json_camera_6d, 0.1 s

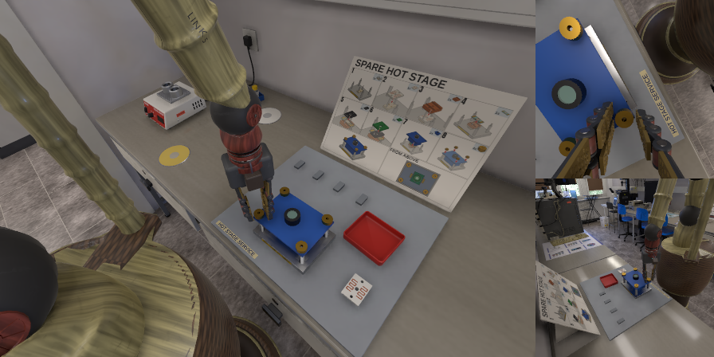R -23 77 623, 10 68 73, -94 30 -15, 31. Base. Camera 615, -10 -68 -73
{"arm": {"position": [-0.023, 0.077, 0.623], "rotation": [0.318, 0.669, -0.672, -0.943, 0.300, -0.147], "gripper": 0.031}, "base": [0.000, 0.000, 0.000]}

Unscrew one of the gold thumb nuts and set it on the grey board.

{"arm": {"position": [-0.023, 0.077, 0.624], "rotation": [0.358, 0.655, -0.665, -0.928, 0.328, -0.177], "gripper": 0.020}, "base": [0.000, 0.000, 0.000]}
